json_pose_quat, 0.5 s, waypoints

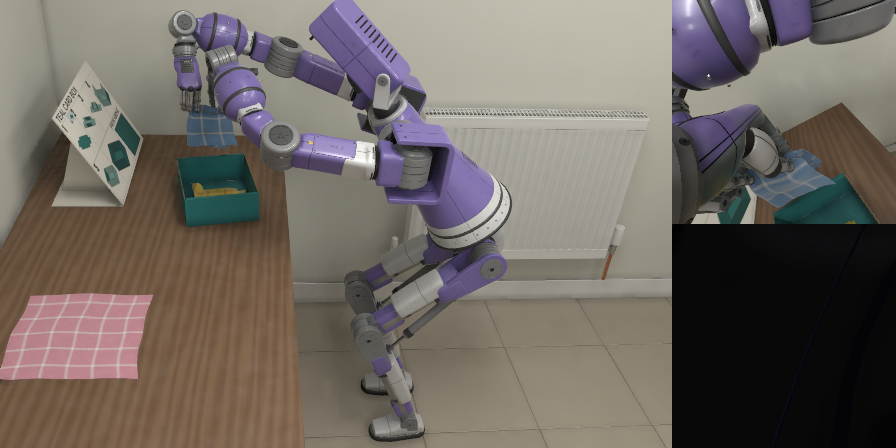R 628 -186 239, 2 -13 -99, -16 98 -14, 0, tips 16 37 124, 21 50 126, 2 47 125, -13 47 122. L 548 -196 239, 2 -14 -99, -16 98 -14, 1, tips 14 -34 125, 20 -50 125, 8 -49 126, -13 -48 122. Base. Camera 461 1681 1051, -11 -84 -54, -99 10 6
{"right": {"position": [0.628, -0.186, 0.239], "rotation": [0.005, -0.079, 0.995, -0.068], "gripper": 0.000, "thumb": [0.016, 0.037, 0.124], "index": [0.021, 0.050, 0.126], "middle": [0.002, 0.047, 0.125], "ring": [-0.013, 0.047, 0.122]}, "left": {"position": [0.548, -0.196, 0.239], "rotation": [0.005, -0.079, 0.995, -0.069], "gripper": 0.001, "thumb": [0.014, -0.034, 0.125], "index": [0.020, -0.050, 0.125], "middle": [0.008, -0.049, 0.126], "ring": [-0.013, -0.048, 0.122]}, "base": [0.000, 0.000, 0.000]}

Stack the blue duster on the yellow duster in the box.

{"right": {"position": [0.631, -0.219, 0.215], "thumb": [0.019, 0.070, 0.108], "index": [0.019, 0.028, 0.115], "middle": [0.005, 0.040, 0.120]}, "left": {"position": [0.552, -0.229, 0.214], "gripper": 0.000, "thumb": [0.019, -0.069, 0.109], "index": [0.019, -0.032, 0.116], "middle": [0.005, -0.038, 0.120], "ring": [-0.013, -0.047, 0.122]}}
